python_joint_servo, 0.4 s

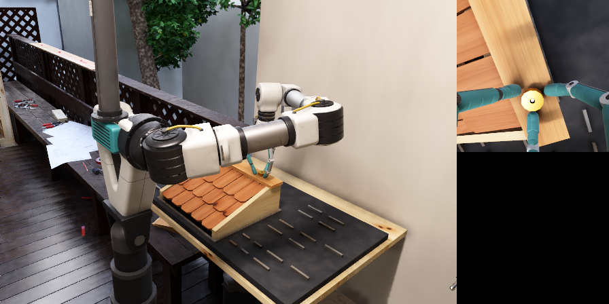R joints 101 28 -98 90 -81 87 -70, 519 -28 167, 0 0 -100, 66 -75 0, 34, tips 0 -24 199, 20 11 199, -20 12 200. Torso joints 407. Base. Camera -375 -882 764, 60 70 -39, 77 -64 3
arm.servo_j([1.757, 0.481, -1.717, 1.566, -1.419, 1.510, -1.224])
arm.gripper.move(0.034)
arm.move_thumb(0.000, -0.024, 0.199)
arm.move_index(0.020, 0.011, 0.199)
arm.move_middle(-0.020, 0.012, 0.200)
torso.move(0.407)
base.move(0.000, 0.000, 0.000)

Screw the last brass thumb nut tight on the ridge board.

arm.servo_j([1.726, 0.484, -1.673, 1.567, -1.447, 1.540, -2.031])
arm.move_thumb(0.000, -0.023, 0.199)
